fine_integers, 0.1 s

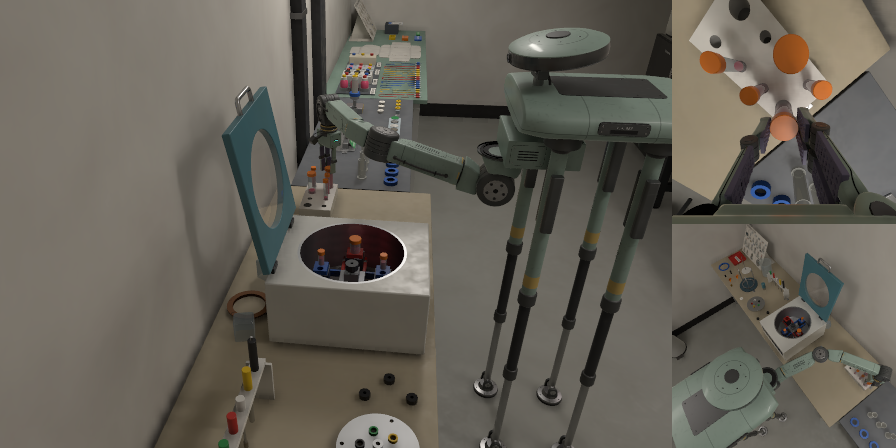R 778 -367 126, 0 0 -100, 71 -70 0, 32. Base. Camera 501 1542 1036, 11 -85 -52, -99 -13 0
77812,-36669,12587,29000,12077,32,3214,0,0,0

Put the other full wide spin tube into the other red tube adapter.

77811,-36668,13787,29001,12079,34,2031,-11,18,1
